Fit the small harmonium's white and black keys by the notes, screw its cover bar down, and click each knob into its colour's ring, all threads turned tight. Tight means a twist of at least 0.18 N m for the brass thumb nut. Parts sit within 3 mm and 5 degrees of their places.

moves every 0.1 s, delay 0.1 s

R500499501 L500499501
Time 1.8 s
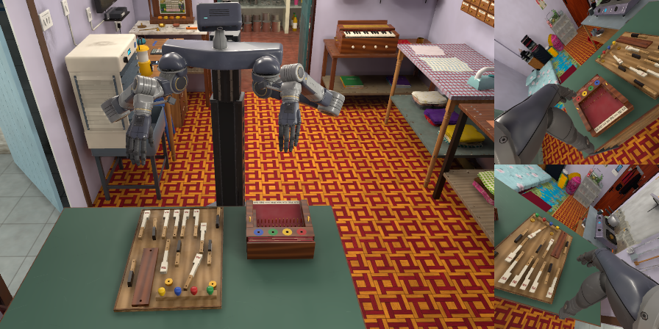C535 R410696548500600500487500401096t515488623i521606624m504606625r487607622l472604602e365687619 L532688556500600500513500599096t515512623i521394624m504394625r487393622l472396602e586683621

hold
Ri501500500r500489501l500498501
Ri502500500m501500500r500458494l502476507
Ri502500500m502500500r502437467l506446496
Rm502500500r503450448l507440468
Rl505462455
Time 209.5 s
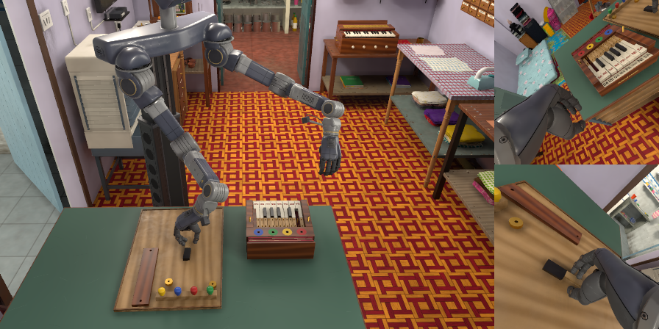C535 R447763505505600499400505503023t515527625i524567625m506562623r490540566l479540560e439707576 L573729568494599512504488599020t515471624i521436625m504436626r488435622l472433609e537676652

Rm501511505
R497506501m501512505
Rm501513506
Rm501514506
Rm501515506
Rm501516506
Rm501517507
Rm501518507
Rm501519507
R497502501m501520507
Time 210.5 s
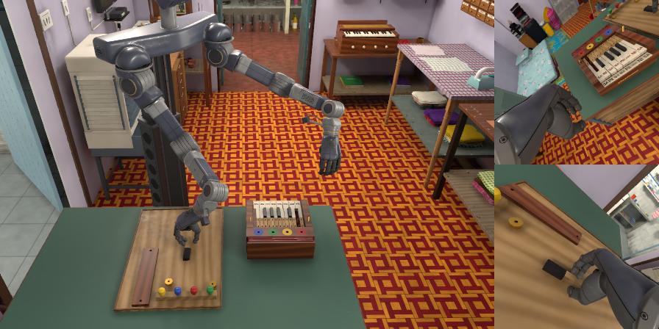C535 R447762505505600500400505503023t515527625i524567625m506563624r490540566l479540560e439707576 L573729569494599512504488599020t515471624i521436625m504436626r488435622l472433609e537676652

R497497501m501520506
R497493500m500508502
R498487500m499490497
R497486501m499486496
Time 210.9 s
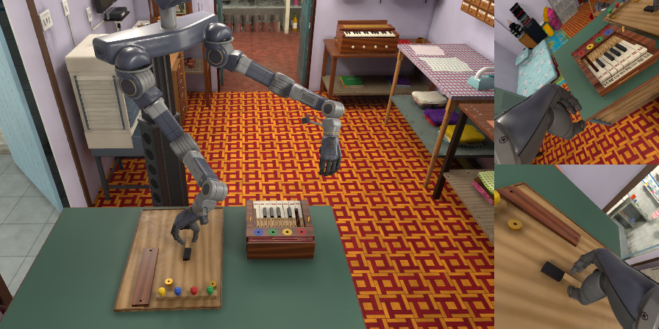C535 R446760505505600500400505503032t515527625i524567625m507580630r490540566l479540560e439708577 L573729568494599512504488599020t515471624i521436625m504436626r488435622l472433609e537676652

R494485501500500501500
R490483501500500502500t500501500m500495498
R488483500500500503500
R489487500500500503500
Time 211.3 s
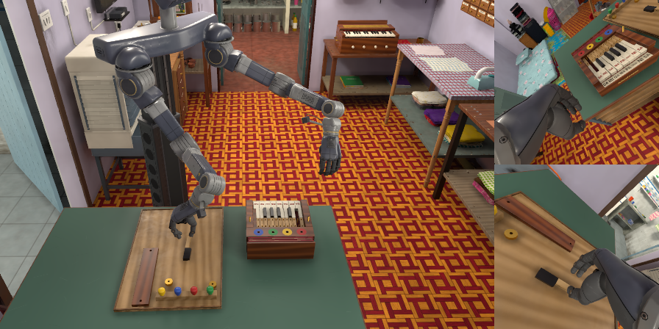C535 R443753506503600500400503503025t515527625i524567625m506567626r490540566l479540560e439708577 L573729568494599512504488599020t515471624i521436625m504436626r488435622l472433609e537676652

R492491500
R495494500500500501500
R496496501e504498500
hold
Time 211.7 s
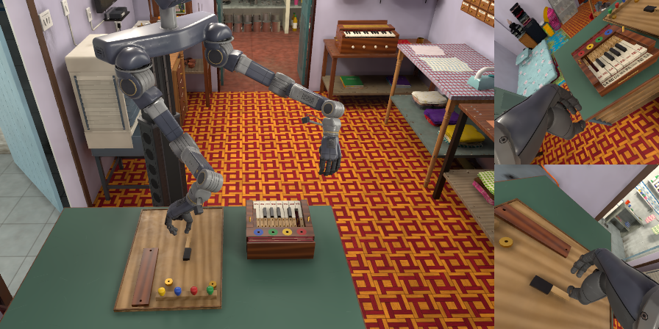C535 R440750505500600500400500503024t515527625i524567625m506567625r490540566l479540560e438708577 L573729568494599512504488599020t515471624i521436625m504436626r488435622l472433609e537676652

hold
R499499500
hold
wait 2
R503505500
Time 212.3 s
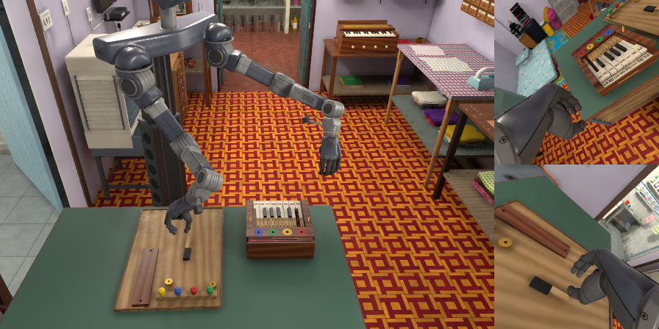C535 R440749506500600500400500503024t515527625i524567625m506567625r490540566l479540560e439708578 L573729568494599512504488599020t515471624i521436625m504436626r488435622l472433609e537676652

R508510499500500499500
R512515498500501497500
R514518497500501497500
R513516498500500497500
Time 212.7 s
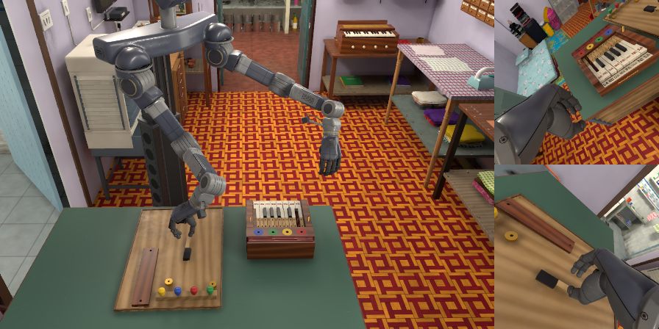C535 R444755505503600500400503504024t515527625i524567625m506567625r490540566l479540560e440707577 L573729568494599512504488599020t515471624i521436625m504436626r488435622l472433609e537676652

R509511499
R503507499
R500505500
R499505500
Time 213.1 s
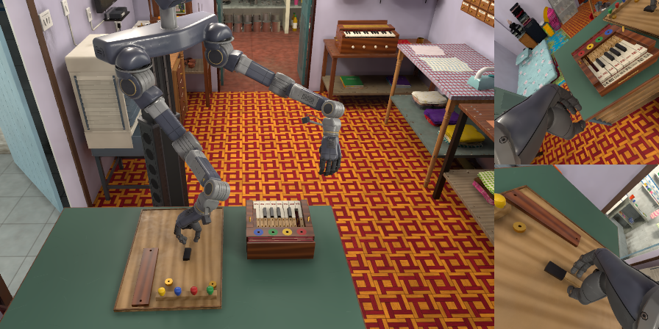C535 R448759504505600500400505504024t515527625i524567625m506567625r490540566l479540560e441706575 L573729568494599512504488599020t515471624i521436625m504436626r488435622l472433609e537676652

R499506501
R499505501
R499505501
hold
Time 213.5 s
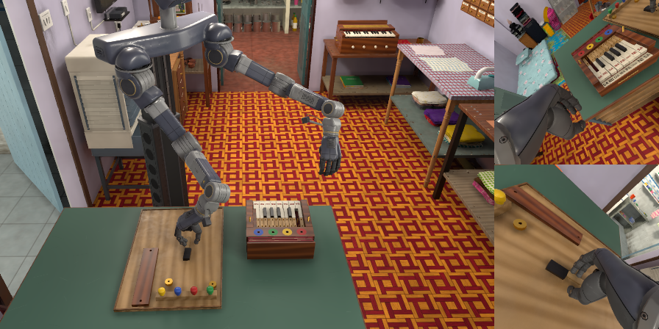C535 R448762504505600500400505504024t515527625i524567625m506567625r490540566l479540560e441706575 L573729568494599512504488599020t515471624i521436625m504436626r488435622l472433609e537676652

R499501500500500499500
hold
hold
R498501501
R497501501m500501501
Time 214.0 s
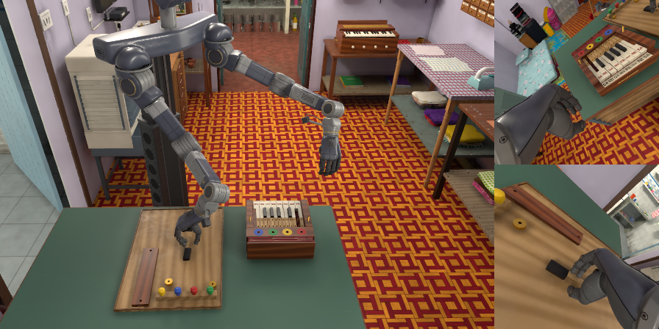C535 R448762504505600500400505504024t515527625i524567625m506566625r490540566l479540560e441706575 L573729568494599512504488599020t515471624i521436625m504436626r488435622l472433609e537676652

R496501501
R495501501
R495502501m500503502
R496502501
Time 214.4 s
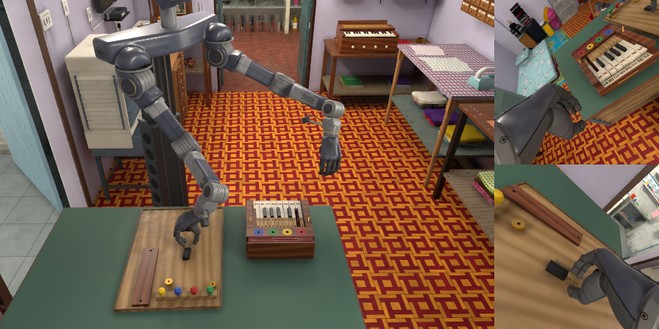C535 R447762504505600500400505504023t515528625i524567625m506565625r490540566l479540560e440706575 L573729568494599512504488599020t515471624i521436625m504436626r488435622l472433609e537676652

R498502500m500502501
Rm500500499
Rm500499499
R499499501
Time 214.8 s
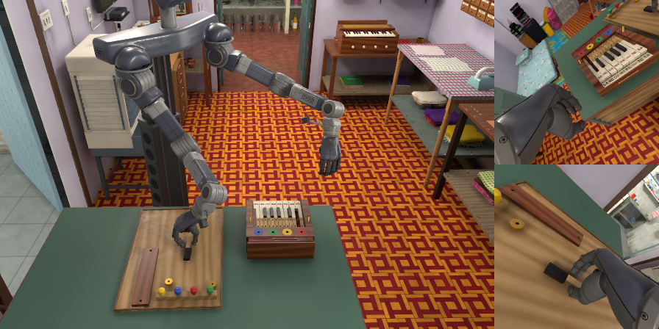C535 R446763504505600500400505504025t515528625i524567625m506568626r490540566l479540560e440707575 L573729568494599512504488599020t515471624i521436625m504436626r488435622l472433609e537676652

hold
R500497501
R502494500
R505495500
R505497501
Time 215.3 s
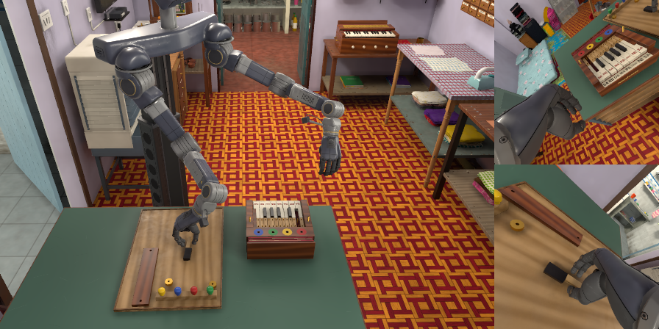C535 R446762504505600500400505504024t515528625i524567625m506567625r490540566l479540560e440707575 L573729568494599512504488599020t515471624i521436625m504436626r488435622l472433609e537676652

R503499501
R502501500
R500503500
R499503501
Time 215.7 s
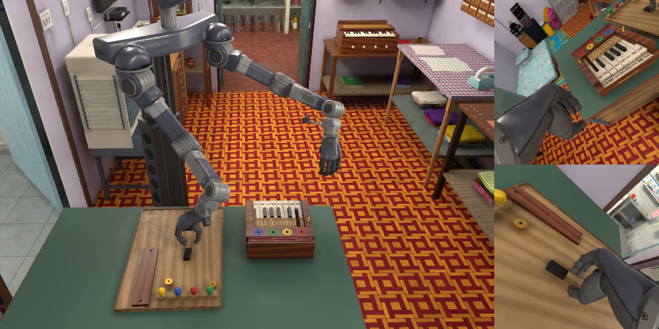C535 R449761504505600500400505504024t515528625i524567625m506567625r490540566l479540560e441706575 L573729568494599512504488599020t515471624i521436625m504436626r488435622l472433609e537676652

R497502501
R496502501
R496502501
R496502501
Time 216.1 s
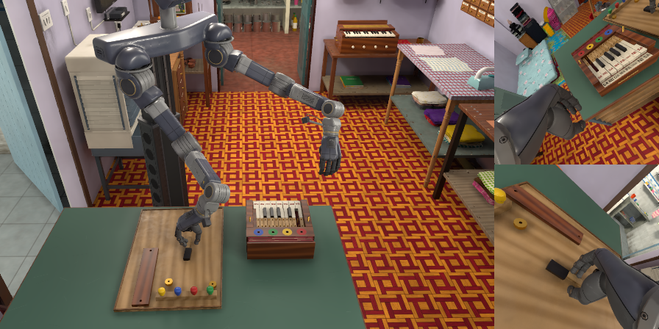C535 R448762504505600500400505504023t515528625i524567625m506565624r490540566l479540560e441706575 L573729568494599512504488599020t515471624i521436625m504436626r488435622l472433609e537676652

hold
Rm500503502
Rm500504502
hold
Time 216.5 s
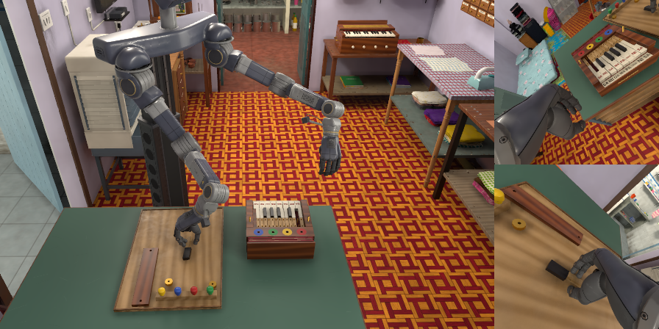C535 R447762504505600500400505504023t515528625i524567625m506564624r490540566l479540560e441706575 L573729568494599512504488599020t515471624i521436625m504436626r488435622l472433609e537676652

Rm500504502
R499502500
hold
Rm500498500
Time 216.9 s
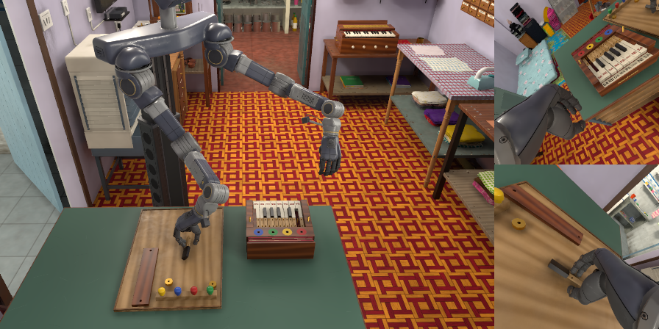C535 R447763504505600500400505504025t515528625i524567625m506569626r490540566l479540560e440706575 L573729568494599512504488599020t515471624i521436625m504436626r488435622l472433609e537676652

Rm500498499
Rm500498499
R498500501
R497501501
R497501501
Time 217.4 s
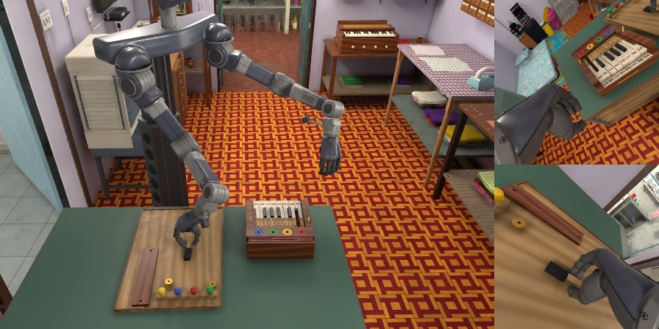C535 R447763504505600500400505504024t515528625i524567625m506567625r490540566l479540560e440706575 L573729568494599512504488599020t515471624i521436625m504436626r488435622l472433609e537676652

R497501500
R497501500
R497501501
R498501501
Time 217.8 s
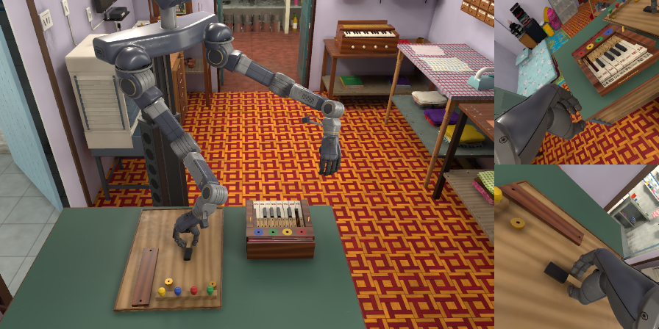C535 R446764504505600500400505504024t515528625i524567625m506567625r490540566l479540560e440707575 L573729568494599512504488599020t515471624i521436625m504436626r488435622l472433609e537676652

R498501500
hold
hold
hold
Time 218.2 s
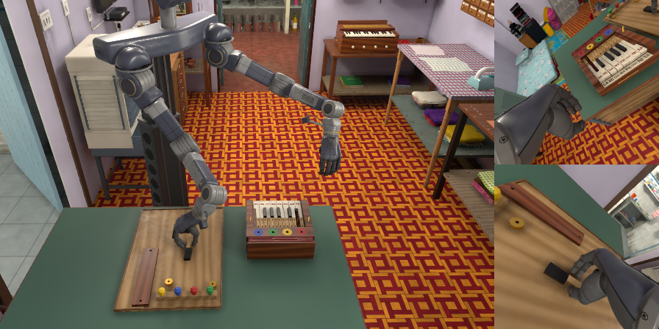C535 R446764504505600500400505504024t515528625i524567625m506567625r490540566l479540560e439707575 L573729568494599512504488599020t515471624i521436625m504436626r488435622l472433609e537676652

R500495500500502500500
R502490500500503500500
R505491499
R507495499
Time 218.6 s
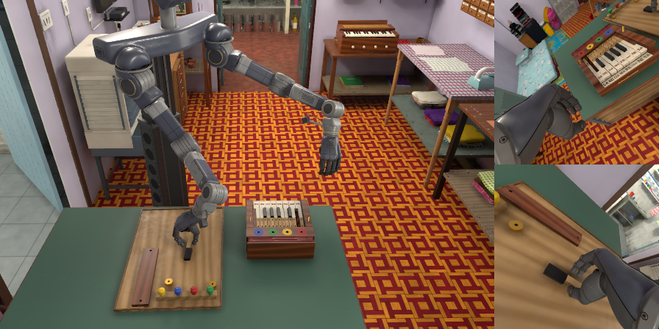C535 R447762503505600500400505506024t515528625i524567625m506567625r490540566l479540560e440706575 L573729568494599512504488599020t515471624i521436625m504436626r488435622l472433609e537676652

R506498500
R504500501
R501503501
R499504500
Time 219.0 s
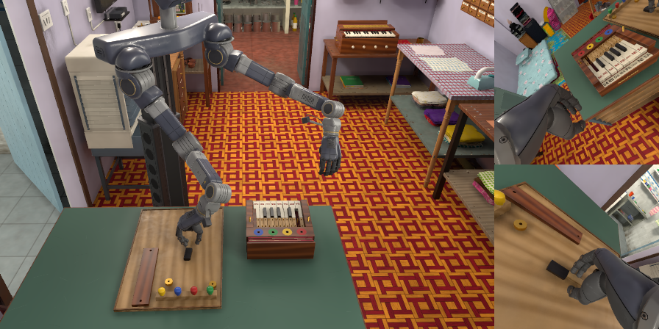C535 R449761503505600500400505506024t515528625i524567625m506567625r490540566l479540560e442705573 L573729568494599512504488599020t515471624i521436625m504436626r488435622l472433609e537676652

R497503500
R497502501
R496503501i500501500
R496503501
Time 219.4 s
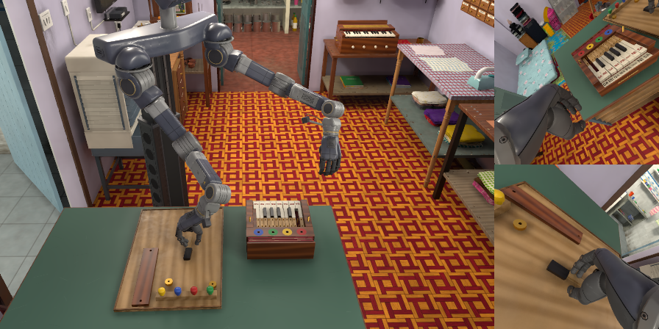C535 R449762503505600500400505506023t515528625i524566625m506566625r490540566l479540560e442705573 L573729568494599512504488599020t515471624i521436625m504436626r488435622l472433609e537676652

R496504501i499501501
R497504501
R497504501m501504502
R497505501m501506503
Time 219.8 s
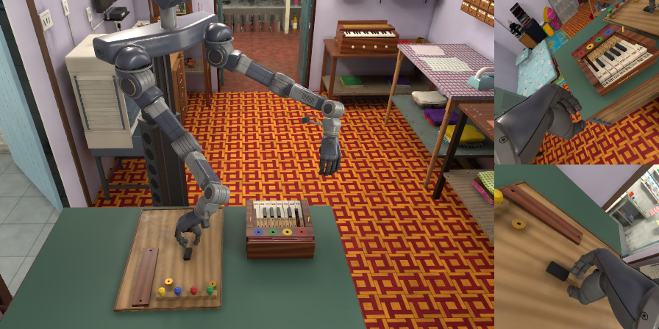C535 R448763503505600500400505506022t515528625i523567626m506562623r490540566l479540560e441705574 L573729568494599512504488599020t515471624i521436625m504436626r488435622l472433609e537676652

R497506501i501500500
R498506501m500509505
R498506500m500511505
Rm500512506
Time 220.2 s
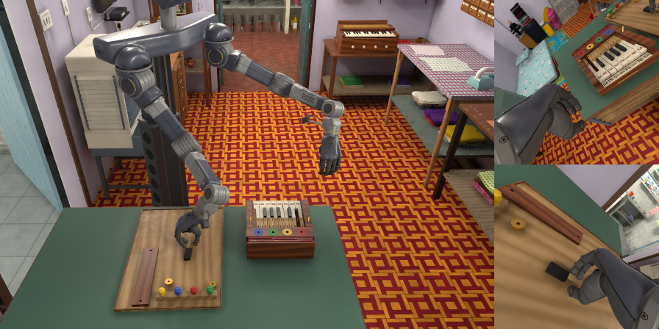C535 R447763503505600500400505507021t515528625i524566626m506561622r490540566l479540560e441706574 L573729569494599512504488599020t515471624i521436625m504436626r488435622l472433609e537676652

Rm501514506
Rm501515507
Rt500501500i500498500m501510505
R499502501t501507499i499495499m500504503r500500499l500500499
R500498501t501515496i499492498m500499501r500500497l500500498
R501494500500500500500t499500500i500499500m500504503r500501500l500499500
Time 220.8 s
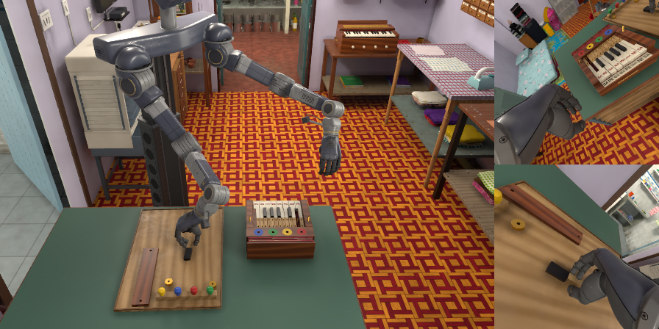C535 R448763503505600500400505507019t515529624i524565626m506561623r490540566l479540559e441705573 L573729568494599512504488599020t515471624i521436625m504436626r488435622l472433609e537676652

R502492498499500502500t499495501r500500501
R502494493500500507500m500502501l500500501
R502499489501500513500
R502501486500500515500
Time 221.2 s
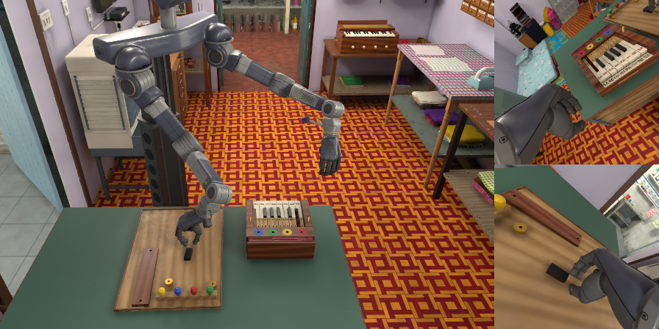C535 R448760502500600500400500507019t515531624i524563626m506565626r490540566l479539559e443704571 L573729568494599512504488599020t515471624i521436625m504436626r488435622l472433609e537676652

R502501486500500513500
R500501490500500510500
R499501494500500506500
R499502498500500503500
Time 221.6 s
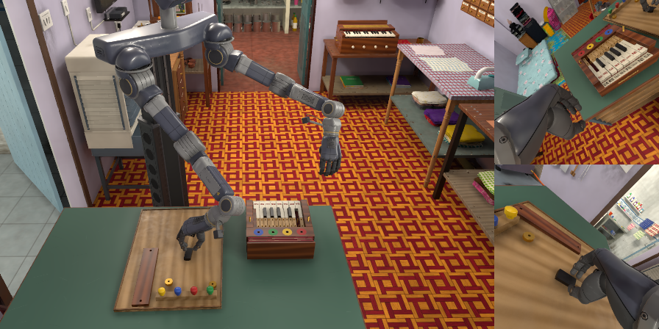C535 R449761496480598502402480507019t515530624i524564626m506564626r490540566l478539559e446695558 L573729568494599512504488599020t515471624i521436625m504436626r488435622l472433609e537676652

R499502501
hold
R499501501
hold
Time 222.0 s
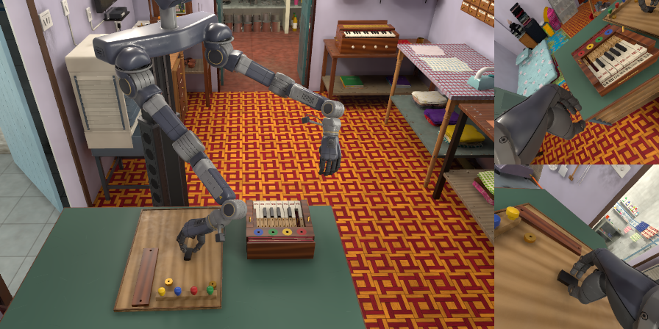C535 R449762495477597502403477507019t515530624i524564626m506564626r490540566l478539559e446693554 L573729568494599512504488599020t515471624i521436625m504436626r488435622l472433609e537676652

hold
hold
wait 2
R498499502
hold
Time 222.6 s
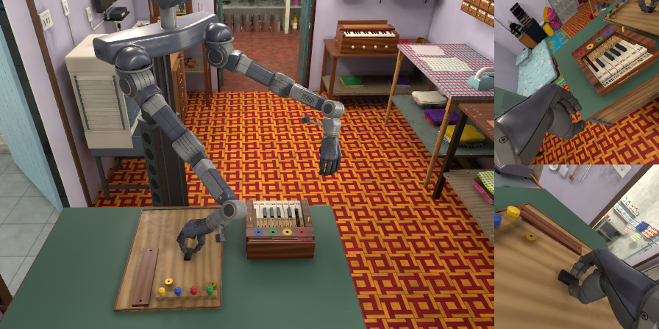C535 R449762495477597502403477507019t515530624i524564626m506564626r490540566l478539559e446693554 L573729568494599512504488599020t515471624i521436625m504436626r488435622l472433609e537676652

R498499502
hold
R498499501
hold
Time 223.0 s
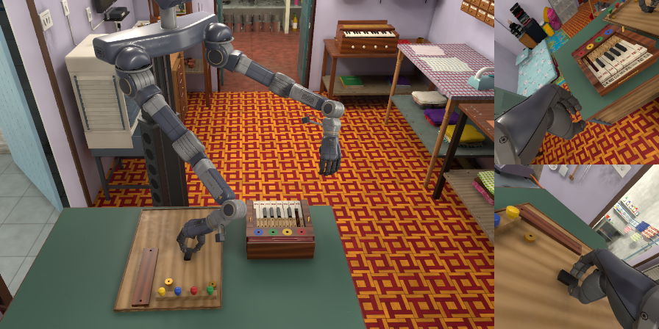C535 R448762495477597502403477507019t515530624i524564626m506564626r490540566l478539559e446693555 L573729568494599512504488599020t515471624i521436625m504436626r488435622l472433609e537676652

hold
R498501501
R498502501
R499502501
R498501501
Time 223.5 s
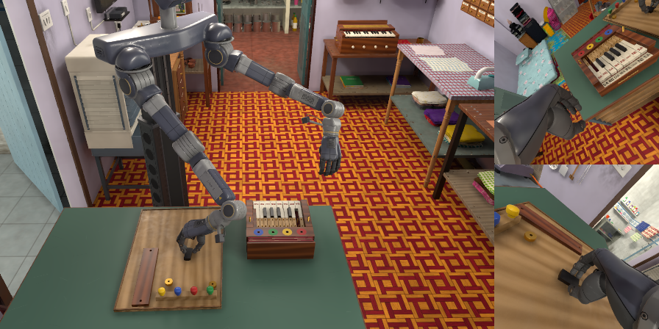C535 R448763495477597502403477507019t515530624i524564626m506564626r490540566l478539559e446693554 L573729568494599512504488599020t515471624i521436625m504436626r488435622l472433609e537676652

R497500501
R496501501
R496501501
R495500502
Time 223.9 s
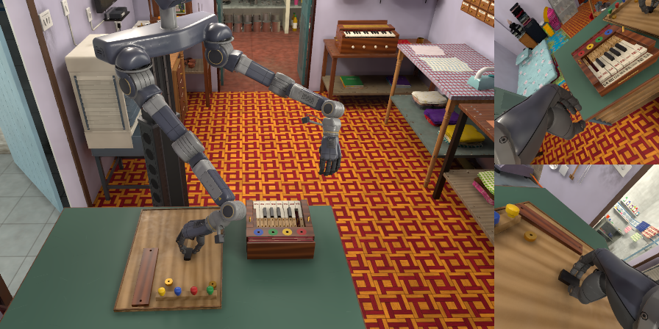C535 R448764495477597502403477507020t514529624i524564626m506564625r490540566l478539559e446693554 L573729568494599512504488599020t515471624i521436625m504436626r488435622l472433609e537676652

R495500502500500499500i500500499
Rt501501500
hold
R498500501
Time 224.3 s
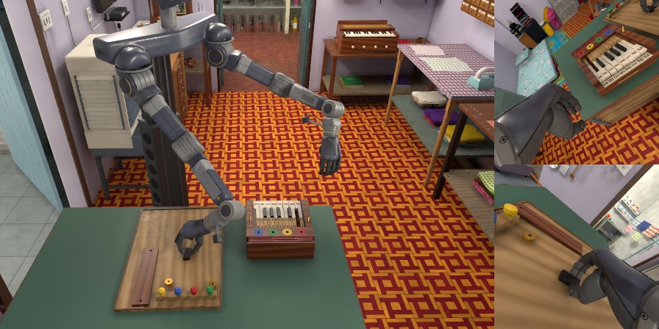C535 R447764496478598502403478507020t515529625i524564625m506564625r490540566l478539559e445695556 L573729568494599512504488599020t515471624i521436625m504436626r488435622l472433609e537676652

hold
Ri500500501
R498499501500500498500
R498496501500500496500m501500500
R499494501499500495500
R501495501499500495500
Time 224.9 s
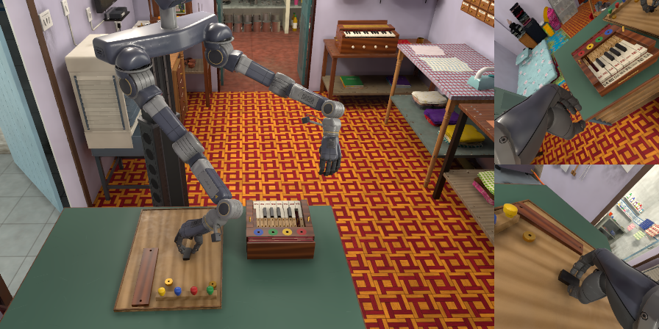C535 R447763495482598501402482507020t515529625i524564626m507564625r490540566l478539559e445696558 L573729568494599512504488599020t515471624i521436625m504436626r488435622l472433609e537676652

R502498501
R501501501500500499500m499500500
R499502500
R498502500
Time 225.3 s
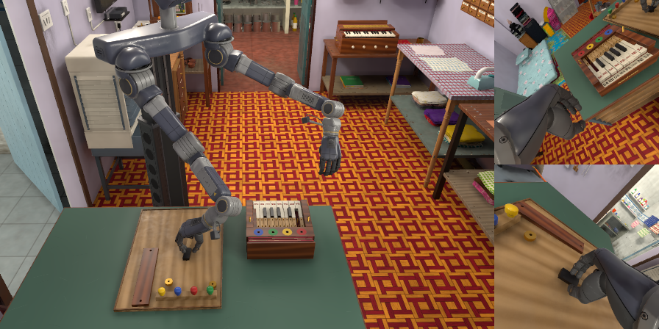C535 R448763496486599501401486507020t515530625i524564626m506564625r490540566l478539559e445697560 L573729568494599512504488599020t515471624i521436625m504436626r488435622l472433609e537676652

R498503501
R498503501
R497503501500500501500
R496503501
R496503501500500501500
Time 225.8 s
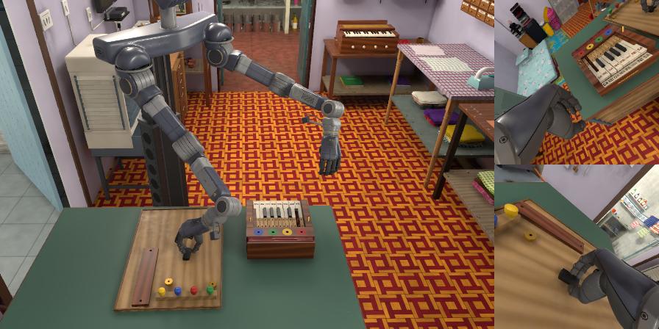C535 R447763495485599501401485507019t515530625i524564626m506563624r490540566l478539559e445697559 L573729568494599512504488599020t515471624i521436625m504436626r488435622l472433609e537676652

R496503501500500501500m501503502
R496503501500500501500
R497503501m501504503
Rm501504503
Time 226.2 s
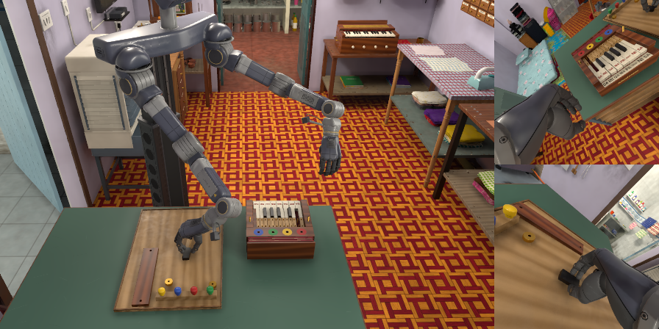C535 R447763496483598501402483507019t515530624i524564626m506562624r490540566l478539559e445697559 L573729568494599512504488599020t515471624i521436625m504436626r488435622l472433609e537676652

Rm500501501
Ri500499499
Rm499499500
Rm500498499
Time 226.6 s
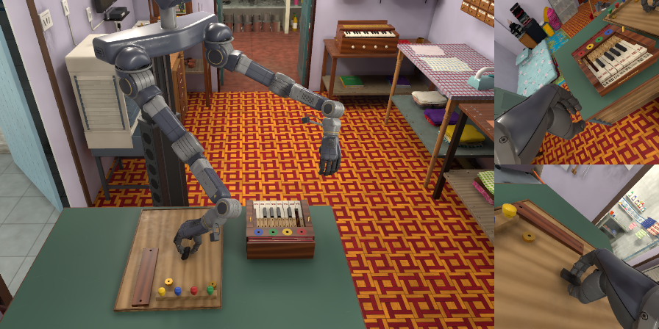C535 R446764495483598501402483507021t515530624i524565626m507566627r490540566l478539559e445697559 L573729568494599512504488599020t515471624i521436625m504436626r488435622l472433609e537676652

Rm500498499
Ri499499500
hold
Rm499498499
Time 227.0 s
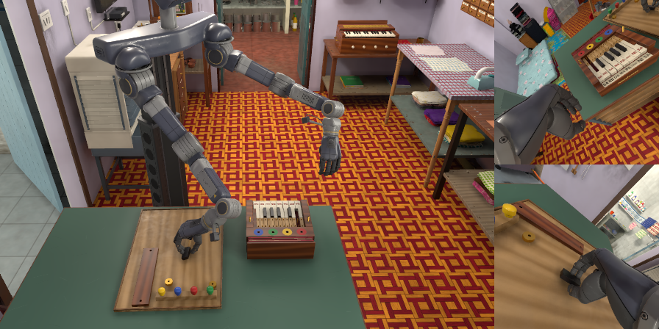C535 R446764495483598501402483507020t515530624i524564625m507565626r490540566l478539559e445697559 L573729568494599512504488599020t515471624i521436625m504436626r488435622l472433609e537676652

Ri500499500
R498501501
R497502501500500499500m500498500
R496502502500500497500
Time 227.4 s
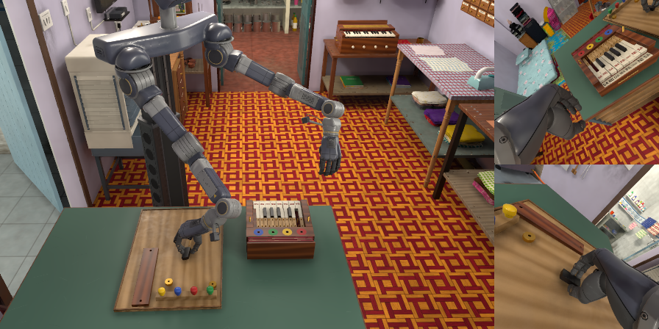C535 R446764495483598501402483507019t515530624i523563625m506565625r490540566l478539559e445697559 L573729568494599512504488599020t515471624i521436625m504436626r488435622l472433609e537676652

R496502502500500495500
R496502501500500493500
R496502501501500493500t499501500i501501501e499503507
R496503501501500493500e500502507
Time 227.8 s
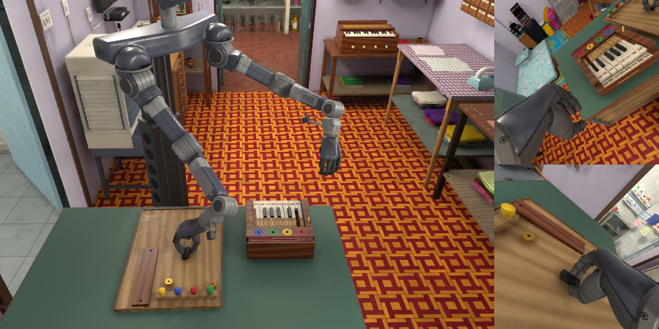C535 R446764496489599500401489507020t515529625i523563625m506564625r490540566l478539559e444700562 L573729568494599512504488599020t515471624i521436625m504436626r488435622l472433609e537676652

R496503501500500494500t499502499m501499500
R497501501499500495500
R497499501499500495500t500503499i499499499
hold
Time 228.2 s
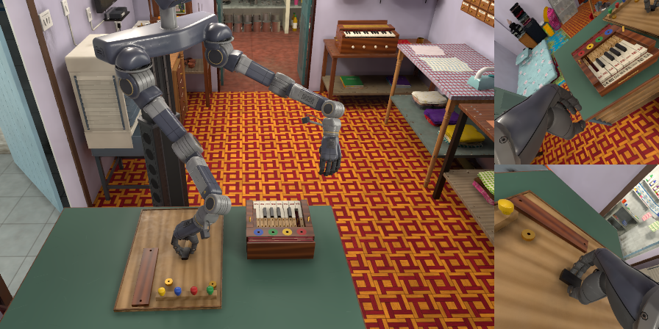C535 R445765496498600500400498507021t515528624i524565626m507564626r490540566l478539559e443702566 L573729568494599512504488599020t515471624i521436625m504436626r488435622l472433609e537676652

Rt500503499m500499499
Rm499499499
Rt500504500
hold
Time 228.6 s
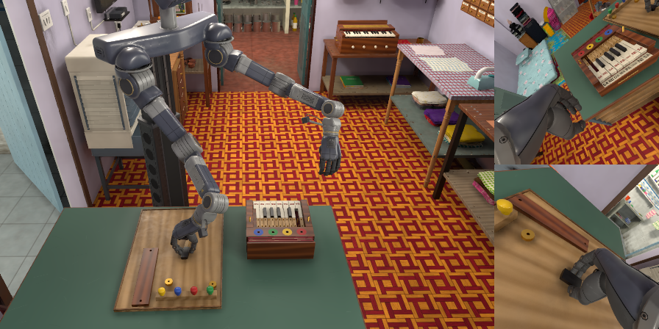C535 R445765496501600499400501507021t515528624i524565625m507564625r490540566l478539559e443702567 L573729568494599512504488599020t515471624i521436625m504436626r488435622l472433609e537676652

Rt501506499i500497499m500498499
R499500500t501512496i499494498m500495498r500500498l501500498
R500500500r500500497
Rt501508498i499496499r500500497l501500497
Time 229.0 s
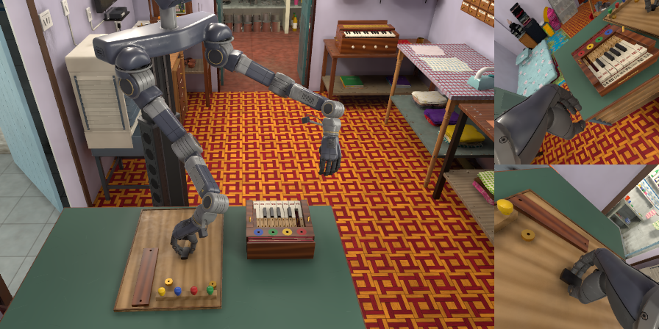C535 R445765496501600499400501507019t515530624i524564625m506564625r490540565l479539559e443702566 L573729568494599512504488599020t515471624i521436625m504436626r488435622l472433609e537676652

Rt501510498i500495499r500500497
Rt502514496i499493498m500493498r500500497l500500498
Rt502513496r500500497l500500498
Rt501507498i499496499m500497499r500500499l500500499
